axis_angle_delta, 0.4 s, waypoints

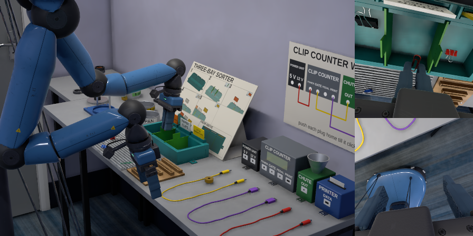R 304 -236 138, 21 0 -98, 0 -100 0, 94. L 535 278 96, -17 -3 -99, 19 -98 0, 10. Base. Camera -109 -1547 851, 33 88 -35, 94 -35 0

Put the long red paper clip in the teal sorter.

right position: -0.1 0.0 0.0
left position: 0.6 -0.3 -6.1; rotation: -0.67 0.71 0.21 0.2
base: 0.0 0.0 0.0
